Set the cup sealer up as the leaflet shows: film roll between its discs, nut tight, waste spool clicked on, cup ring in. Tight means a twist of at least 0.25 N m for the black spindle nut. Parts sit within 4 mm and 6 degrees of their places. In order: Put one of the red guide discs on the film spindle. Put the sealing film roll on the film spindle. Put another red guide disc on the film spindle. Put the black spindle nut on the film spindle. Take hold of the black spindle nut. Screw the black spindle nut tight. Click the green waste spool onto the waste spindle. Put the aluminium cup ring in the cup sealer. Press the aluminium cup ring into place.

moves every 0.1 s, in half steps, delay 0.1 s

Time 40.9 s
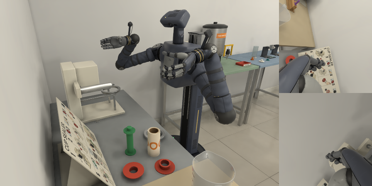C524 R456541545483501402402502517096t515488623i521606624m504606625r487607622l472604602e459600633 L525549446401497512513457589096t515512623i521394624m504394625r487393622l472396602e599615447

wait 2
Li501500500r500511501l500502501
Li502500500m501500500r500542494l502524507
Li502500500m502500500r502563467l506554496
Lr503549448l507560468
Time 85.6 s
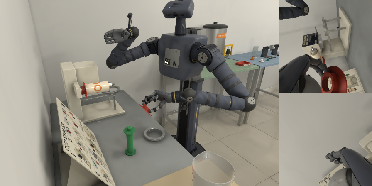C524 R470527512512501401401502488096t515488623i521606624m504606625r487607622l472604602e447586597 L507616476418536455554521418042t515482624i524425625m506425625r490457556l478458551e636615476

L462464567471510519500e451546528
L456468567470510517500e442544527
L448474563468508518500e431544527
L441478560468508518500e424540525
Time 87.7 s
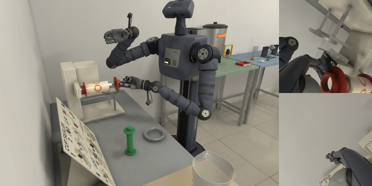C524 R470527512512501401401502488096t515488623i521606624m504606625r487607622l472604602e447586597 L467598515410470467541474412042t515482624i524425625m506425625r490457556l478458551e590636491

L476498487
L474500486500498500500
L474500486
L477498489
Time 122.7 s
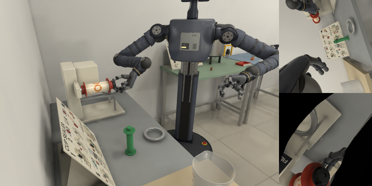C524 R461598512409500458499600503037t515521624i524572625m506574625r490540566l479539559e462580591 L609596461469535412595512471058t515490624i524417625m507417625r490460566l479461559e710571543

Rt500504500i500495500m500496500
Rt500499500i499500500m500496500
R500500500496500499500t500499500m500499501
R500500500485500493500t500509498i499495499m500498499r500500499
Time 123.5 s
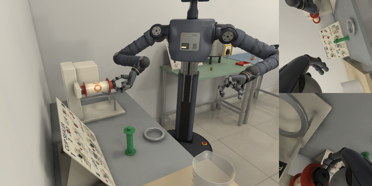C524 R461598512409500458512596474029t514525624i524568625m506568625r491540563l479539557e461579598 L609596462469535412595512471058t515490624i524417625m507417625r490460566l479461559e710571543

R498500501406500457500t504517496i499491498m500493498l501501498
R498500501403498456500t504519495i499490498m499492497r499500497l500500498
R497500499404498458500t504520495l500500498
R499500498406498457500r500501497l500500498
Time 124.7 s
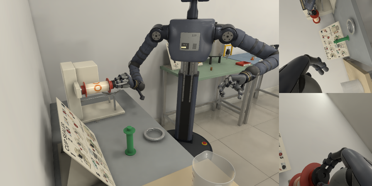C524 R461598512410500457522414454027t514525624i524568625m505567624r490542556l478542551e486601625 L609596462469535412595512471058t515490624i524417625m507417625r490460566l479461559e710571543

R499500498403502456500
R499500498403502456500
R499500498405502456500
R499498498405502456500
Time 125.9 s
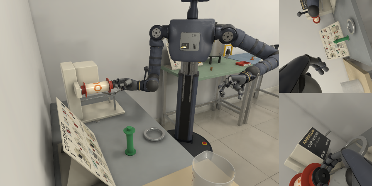C524 R461598512409500458458506591029t514524624i524568625m506568625r490543556l478542551e523617584 L609596461469535412595512471058t515490624i524417625m507417625r490460566l479461559e710571543

R498500501t501497500i500503500m500503500
Rt501497500i500504500m500504500
Rt501494500i500506500m501507500r500499504l500499501
Ri500505500m501506500l501498505
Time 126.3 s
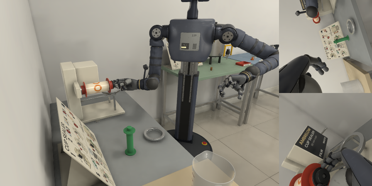C524 R461598512409500458459516590037t514520624i524572625m505572625r490542557l478542551e524617583 L609596462469535412595512471058t515490624i524417625m507417625r490460566l479461559e710571543

Rl500498504
R500500500503500501500i500502500r500499505l501499506
R500500500513500506500
R500500500526500512500r500500504l501499504
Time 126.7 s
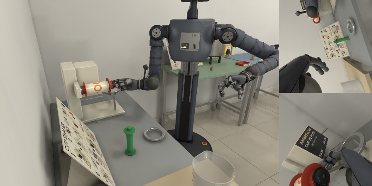C524 R461598512409500458458513590046t515516624i524577625m506577625r490540563l479540557e524617583 L609596462469535412595512471058t515490624i524417625m507417625r490460566l479461559e710571543

R500500500549500523500r500500502
R500500500572500534500
R500500500587500541500r500500501
R498500501592500543500
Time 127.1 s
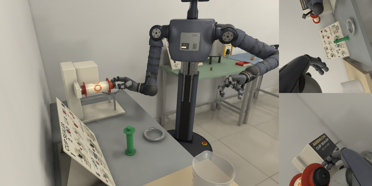C524 R461598512409500458460466585046t515516624i524577625m506577625r490540566l479539560e519617587 L609596462469535412595512471058t515490624i524417625m507417625r490460566l479461559e710571543

R498500501592500543500
R500500500594500543500
R501500502595500544500e432476576
R501500502593498545500
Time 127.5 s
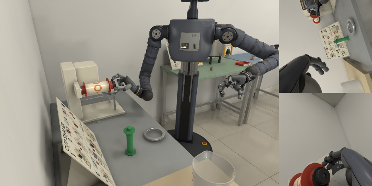C524 R461598512409500458482409538046t515516624i524577625m506577625r490540566l479539560e507615601 L609596462469535412595512471058t515490624i524417625m507417625r490460566l479461559e710571543

R498500501592500543500
R498500501592500543500
R500500500595500544500
R500500500595500544500
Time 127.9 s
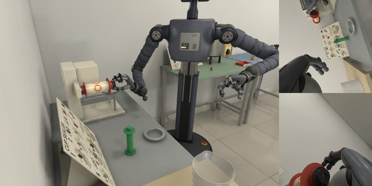C524 R461598512409500458510403478046t515516624i524577625m506577625r490540566l479539560e492607617 L609596462469535412595512471058t515490624i524417625m507417625r490460566l479461559e710571543

R500500500592500543500
R500498500590498542500e443434542
R500498500589498540500e417412517
R500498500589500540500e408402493
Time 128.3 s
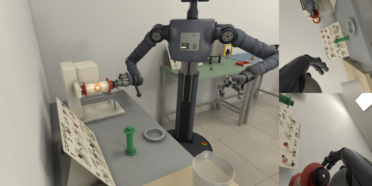C524 R461598512409500458538456419046t515516624i524577625m506577625r490540566l479539560e480594630 L609596462469535412595512471058t515490624i524417625m507417625r490460566l479461559e710571543

R500500500592500541500
R500500500594500543500
R500500500595500544500
R498502501597500544500
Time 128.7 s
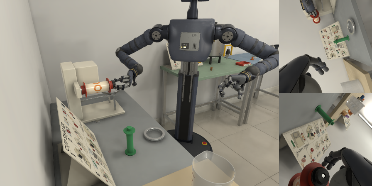C524 R461597512409500458540531414046t515516624i524577625m506577625r490540566l479539560e463575624 L609596462469535412595512471058t515490624i524417625m507417625r490460566l479461559e710571543

R499502503596502542500
R503502501596500542500
R502502499593500541500
R501502497588500538500t500502500i500498500m500499501
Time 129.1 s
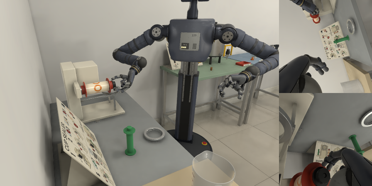C524 R461598512409499458522585451046t515516624i524577625m506577625r490540566l479539560e459575608 L609596462469535412595512471058t515490624i524417625m507417625r490460566l479461559e710571543

R501500497570500530500t500505500i500495500m500496501
R502500499546502522500t500505500m500495500
R500500500524502513500t500505500i500495500m500494500
R500500500t500504500i500495500m500494500
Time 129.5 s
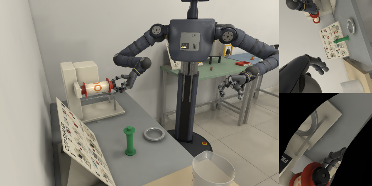C524 R461598512410500457498600503037t515520624i524573625m506573625r490540566l479539560e462580592 L609596461469535412595512471058t515490624i524417625m507417625r490460566l479461559e710571543

R498500501502502499500t500504500i500495500m500495500
Rt500504500i500495500m500499500
Rt500502499i500499499m500498499
Rt501510498i499496499m500495498r500500498l500501498
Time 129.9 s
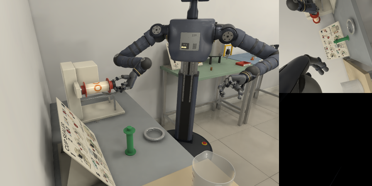C524 R461598512409501458498600506031t515523625i524569626m506570626r490540566l479539560e462580590 L609596462469535412595512471058t515490624i524417625m507417625r490460566l479461559e710571543

R498500501490500495500t501517496i498492498m500491497r500500497l500500497
R500500500477500489500t502520495i498490498m500490497r500500497l501500497
R500500500455500480500i499490498m500489497r500500497l501500497
R498500501430500470500r500500497
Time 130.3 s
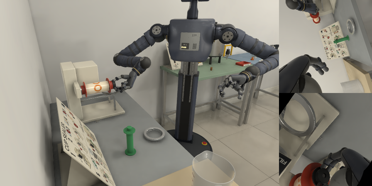C524 R461598512409501458504600493028t514525624i524568625m506568625r490540563l479539557e462580593 L609596462469535412595512471058t515490624i524417625m507417625r490460566l479461559e710570543

R498500501414500461500r500500497l500500498
R498500501408500459500t503520495r500500497l500500498
R498500501406498457500
R497500499403498456500t504520494r500501498l500501498
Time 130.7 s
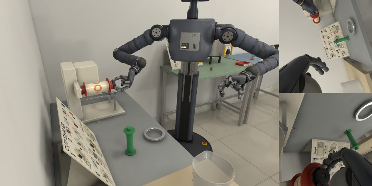C524 R461598512409500459530570435028t514525624i524567625m507568625r491540559l479539554e459574611 L609596462469535412595512471058t515490624i524417625m507417625r490460566l479461559e710570543

R497500499403498456500
R497500499406500457500e552554560
R498500501408500459500r499501498l500501499
R498500501408500459500e583592530
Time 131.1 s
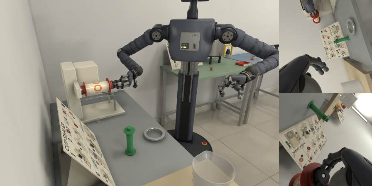C524 R461598512409501458542499409028t515524624i524567625m507567625r491541558l479540552e465577626 L609596462469535412595512471058t515490624i524417625m507417625r490460566l479461559e710570543

R497502499407502459500e577588502
R497502499406502457500r500502499l500501499
R497502499403502456500
R497502499403502456500
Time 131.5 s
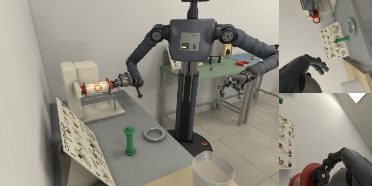C524 R461598512410501457530430435028t515525624i524567625m507568625r490542556l478542551e481595628 L609596462469535412595512471058t515490624i524417625m507417625r490460566l479461559e710571543

R499500498405502456500
R499500498405502456500
R499500498403502456500
R499500498403502456500
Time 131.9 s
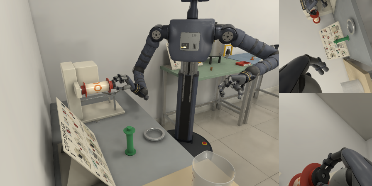C524 R461598512410500457501400500028t515525624i524567625m507568625r490543556l478542551e495609615 L609596462469535412595512471058t515490624i524417625m507417625r490460566l479461559e710571543

R499500498405502454500
R499500498405500454500
R499500498405500454500
R499500498405502454500
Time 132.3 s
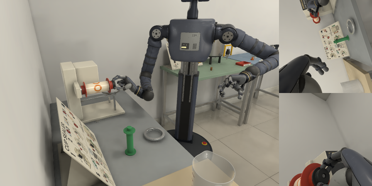C524 R461598512410499457470429564028t514524624i524567625m506568625r490543556l478542551e508616598 L609596462469535412595512471058t515490624i524417625m507417625r490460566l479461559e710571543

R499498498407502455500
R500498500412500457500t504519495m499491497
R500500500428500466500t502509498i499496499m500496499
R500500500451500477500t501500500i500501500m501500500
